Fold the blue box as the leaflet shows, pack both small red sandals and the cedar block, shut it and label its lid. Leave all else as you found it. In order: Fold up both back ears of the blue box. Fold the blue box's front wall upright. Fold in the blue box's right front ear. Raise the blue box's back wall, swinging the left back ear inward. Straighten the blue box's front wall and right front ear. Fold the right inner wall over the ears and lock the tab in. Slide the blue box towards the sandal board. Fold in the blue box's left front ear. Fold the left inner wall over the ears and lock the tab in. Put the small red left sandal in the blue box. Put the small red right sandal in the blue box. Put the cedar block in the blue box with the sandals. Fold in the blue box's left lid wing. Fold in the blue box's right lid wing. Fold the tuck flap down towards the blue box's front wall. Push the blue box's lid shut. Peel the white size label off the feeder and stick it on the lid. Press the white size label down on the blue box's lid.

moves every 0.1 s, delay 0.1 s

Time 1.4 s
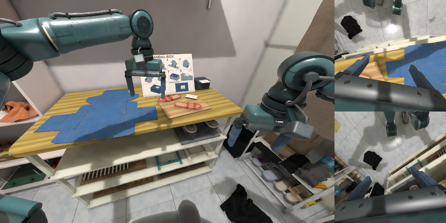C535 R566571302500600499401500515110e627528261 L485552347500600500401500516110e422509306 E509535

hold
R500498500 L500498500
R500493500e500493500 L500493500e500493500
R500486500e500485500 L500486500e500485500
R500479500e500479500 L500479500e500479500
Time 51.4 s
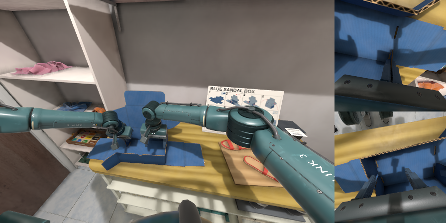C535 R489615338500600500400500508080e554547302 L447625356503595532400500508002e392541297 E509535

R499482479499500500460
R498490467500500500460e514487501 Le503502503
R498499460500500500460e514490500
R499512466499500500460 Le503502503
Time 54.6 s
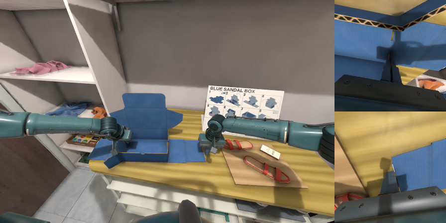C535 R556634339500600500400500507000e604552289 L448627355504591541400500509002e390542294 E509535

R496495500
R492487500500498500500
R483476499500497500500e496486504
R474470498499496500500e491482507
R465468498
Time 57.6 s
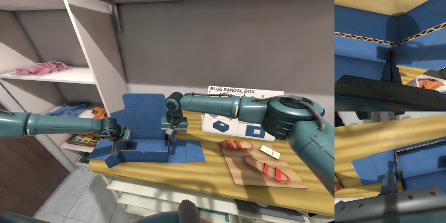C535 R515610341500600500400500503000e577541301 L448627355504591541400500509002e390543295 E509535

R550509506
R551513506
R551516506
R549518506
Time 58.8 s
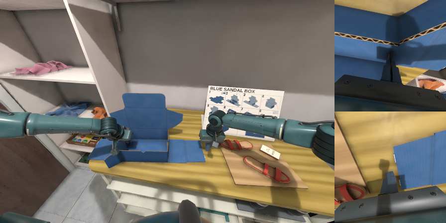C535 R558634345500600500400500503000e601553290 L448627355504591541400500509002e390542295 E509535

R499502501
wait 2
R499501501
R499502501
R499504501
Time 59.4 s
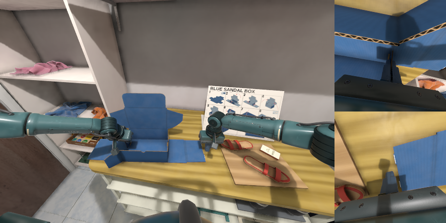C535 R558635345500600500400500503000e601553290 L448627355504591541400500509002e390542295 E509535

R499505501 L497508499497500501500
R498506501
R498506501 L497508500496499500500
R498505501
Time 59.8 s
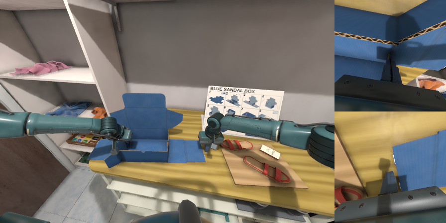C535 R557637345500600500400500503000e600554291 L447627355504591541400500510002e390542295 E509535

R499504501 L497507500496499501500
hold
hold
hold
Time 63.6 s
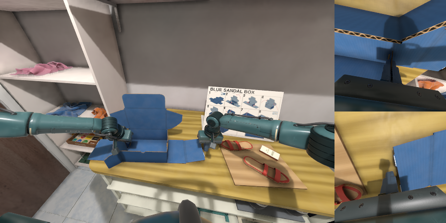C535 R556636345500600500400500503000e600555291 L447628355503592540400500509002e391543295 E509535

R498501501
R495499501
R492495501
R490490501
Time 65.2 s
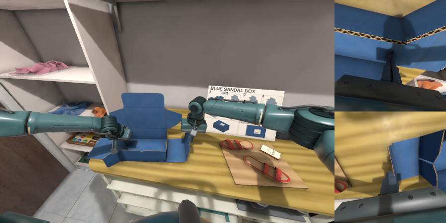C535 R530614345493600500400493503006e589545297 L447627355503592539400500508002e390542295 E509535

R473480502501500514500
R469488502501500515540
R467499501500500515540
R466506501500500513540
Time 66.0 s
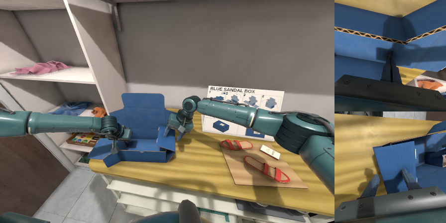C535 R506612346463593501407463503071e584552298 L447627355503592539400500508002e390542295 E509535

R493504501500500500539
hold
hold
hold
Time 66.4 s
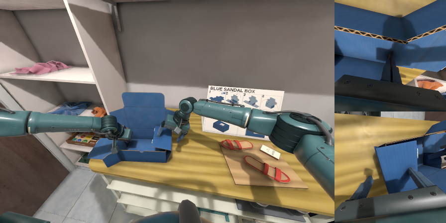C535 R504613346462593501407462503107e582552299 L447627355503592539400500508002e390542295 E509535

hold
hold
R498501501500500499478
R496501501
R494501501
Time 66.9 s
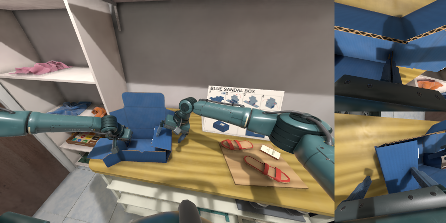C535 R503613346463593501407463503102e581551299 L447627355503592539400500508002e390542295 E509535

R492501501500500498500
R490502501
R488504501500500497484
R490507501499500494500
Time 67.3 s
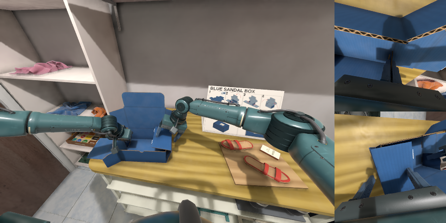C535 R500613346464593501407464503084e577551300 L447627355503592539400500508002e390542295 E509535

R492509501499500491500
R494512500500499488500
R498514500500500486496
R502514501500500485500
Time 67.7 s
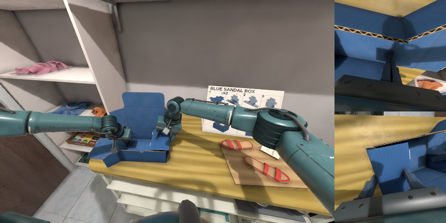C535 R497616346478598501403478502069e567550302 L447627355503592539400500508002e391542295 E509535

R504515501500500486493
R505515501500500488500
R507514501500500491484
R510517500499500493500
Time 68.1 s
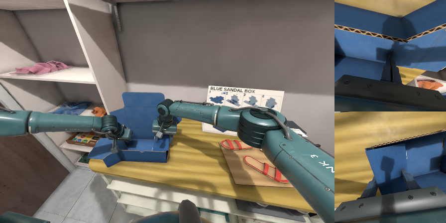C535 R498620347494600501400494502059e559550302 L447627356503592539400500508002e391542296 E509535

R513521500499500495467
R516524500499500495500
R517525500e501505499
R518526500e498507500
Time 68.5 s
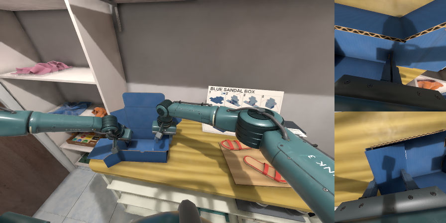C535 R499621347493600501400493503056e561550303 L447627356503592539400500508002e391542296 E509535

R519526500e496507500
R519527500e496510500
R520527500
R520527500
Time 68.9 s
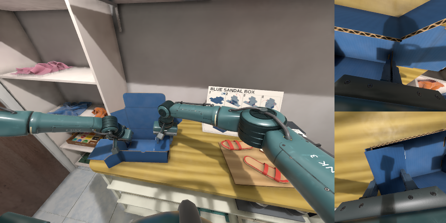C535 R499621347492600501400492502055e561550303 L448627355504592539400500509002e391542296 E509535

R520527500
hold
hold
hold
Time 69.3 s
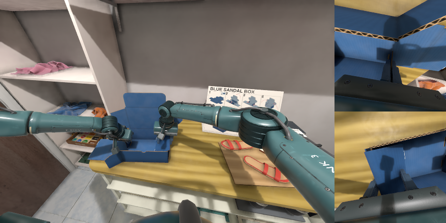C535 R500622347493600501400493502053e561550303 L448627355504592539400500510002e391542296 E509535

R514521501499500494490
R502503501500500497464
hold
hold
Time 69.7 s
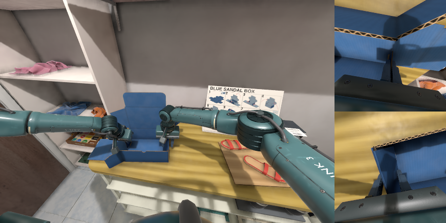C535 R503628346499600500400499503031e560552302 L448627355504592538401500510002e391542295 E509535

hold
hold
hold
hold
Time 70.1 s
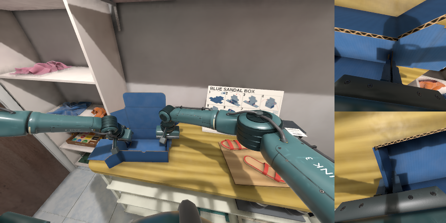C535 R504628346500600500400500503009e560552302 L448627355504592538400500510002e390542295 E509535

hold
hold
hold
hold
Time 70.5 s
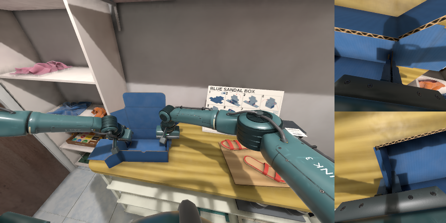C535 R504628346500600500400500503008e560552302 L448627355504592538400500510002e390542295 E509535

hold
hold
hold
R498503500500500500508
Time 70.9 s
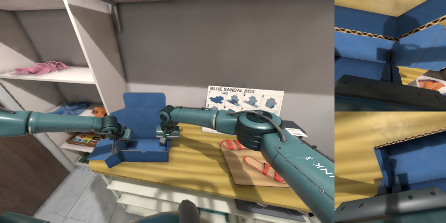C535 R504628346500600500400500503008e560552302 L448627355504592538400500510002e390542295 E509535

R498507500
R498512500
R498519500500500500508
R499522500
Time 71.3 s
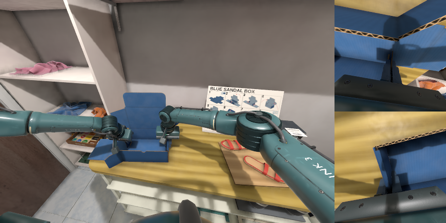C535 R504630347500600501400500503010e559554302 L448627355504592538400500510002e391542296 E509535

R499520500
R499517500
R499516500
R499516500
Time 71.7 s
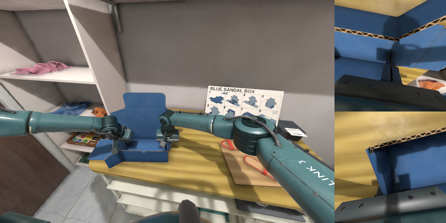C535 R504634347500600500400500503010e558556302 L447627355504592538400500509002e391542296 E509535

R499517500
hold
R499516501500500500508
hold
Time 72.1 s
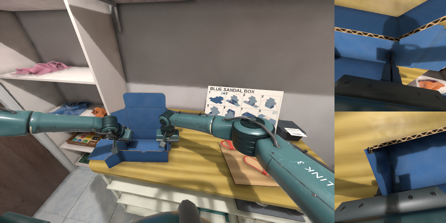C535 R504634347500600500400500503010e558557302 L447627355504592538400500509002e391542296 E509535

hold
hold
hold
R499517501500500500507
hold
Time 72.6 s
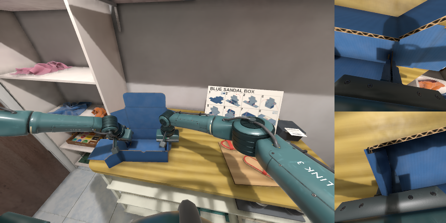C535 R504634347500600500400500503010e558557302 L447627356504592538400500509002e391542296 E509535

R499519501
hold
hold
R499520501
R499521501
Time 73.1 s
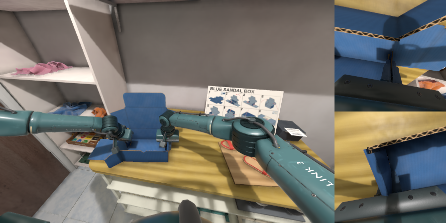C535 R504635347500600500400500503009e558557302 L447627356504592538400500509002e391542296 E509535

R499522501
R499523501
hold
hold
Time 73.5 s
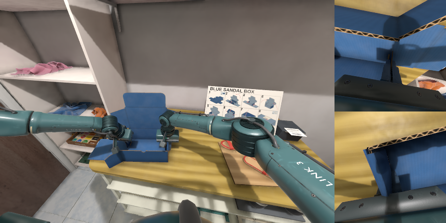C535 R504635347500600500400500503009e558557302 L447627356504592538400500509002e391542297 E509535

R499523500500499500508
R499524500
R500525500
R500525499
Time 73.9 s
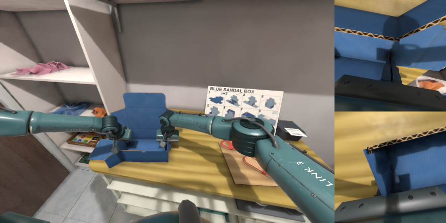C535 R504635347500600500400500503010e558557302 L447627356504592538400500509002e391542297 E509535

hold
R500526499
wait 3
R501525499500500500492
hold
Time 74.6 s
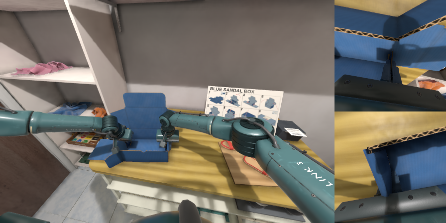C535 R504635347500600500400500503010e558557302 L447627356504592538400500509002e391542297 E509535

R502525499
R503525498
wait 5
R503525498500499500509
hold
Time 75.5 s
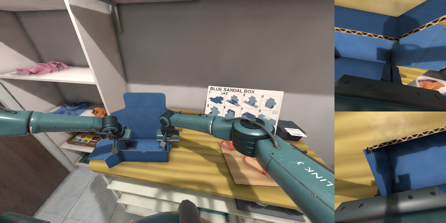C535 R504635347500600500400500503009e558557302 L448627356504592538400500509002e391542296 E509535

R504525498
hold
R504526498
R505527498
hold
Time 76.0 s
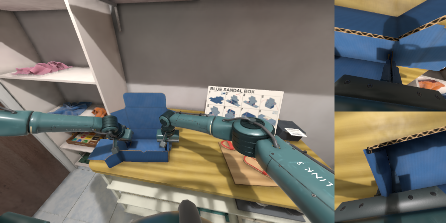C535 R504635347500600499400500503010e559557302 L448627356504592538400500510002e391542296 E509535

R505528499501499500509
hold
hold
hold
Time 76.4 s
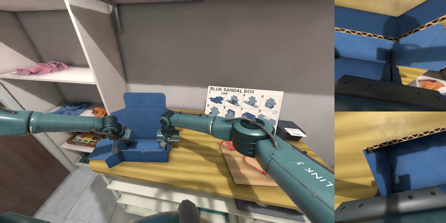C535 R504635347500600500400500503010e559558302 L448627356504592539400500510002e391542296 E509535

hold
hold
L500502502499500500500
hold
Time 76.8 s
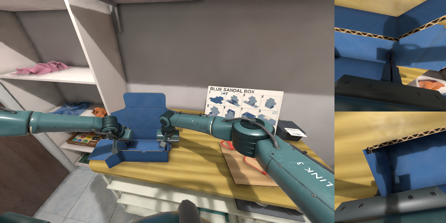C535 R504635347500600500400500503010e559558302 L448627356504592539400500510002e391542296 E509535

hold
hold
R504526497499500499490 L500503502500500500524
R504524497
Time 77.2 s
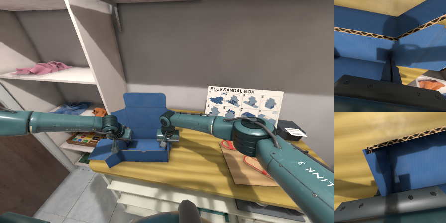C535 R504635347500600501400500503010e559557302 L448627356504592538400500510002e391542296 E509535

R503519498
R502513498
R502508499 L499501500499499500500
R501503499 L498499498498499500500
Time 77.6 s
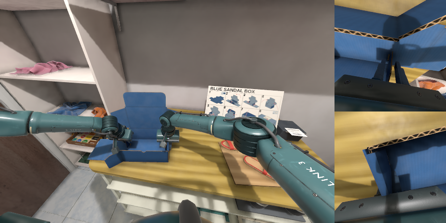C535 R504635346500600501400500503009e560557301 L448627355504592538400500510026e391542295 E509535

R500500499 L499487495497498500500
R501499499 L501474493496497500500
R504499498 L503463489495497501500
R509499497 L505461483492497501500
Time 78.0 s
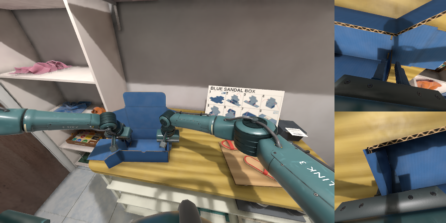C535 R505634346500600500400500503009e560557301 L447620352502594534400500506026e389538293 E509535

R518500494500501501500 L510465474490499501500
R527500491500503501500 L515473466488501501484
R534500488500503500500e538492497 L522484461488502501500e505488505
R537500487500503500500e539491495 L526493459489503500474e510490509
